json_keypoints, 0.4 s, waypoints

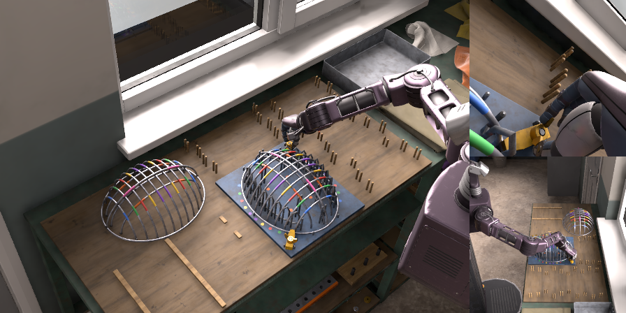R 573 -266 51, 0 1 -100, 90 -43 0, 10, tips 6 23 104, 14 54 105, 5 37 62, -8 34 56, -17 33 50. Base. Camera 18 818 1269, 39 -56 -73, -81 -59 3
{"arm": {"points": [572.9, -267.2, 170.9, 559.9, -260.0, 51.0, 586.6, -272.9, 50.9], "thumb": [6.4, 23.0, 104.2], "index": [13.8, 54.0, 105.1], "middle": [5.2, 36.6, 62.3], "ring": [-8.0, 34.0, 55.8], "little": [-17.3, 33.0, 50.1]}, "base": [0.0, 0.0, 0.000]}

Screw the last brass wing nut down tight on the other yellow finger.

{"arm": {"points": [572.3, -267.7, 171.6, 563.6, -262.7, 51.6, 580.8, -272.9, 51.6], "thumb": [25.7, 27.7, 103.6], "index": [11.5, 51.8, 104.3], "middle": [5.2, 36.5, 61.7], "ring": [-8.1, 34.2, 55.7], "little": [-17.9, 32.6, 49.7]}, "base": [0.0, 0.1, 0.000]}
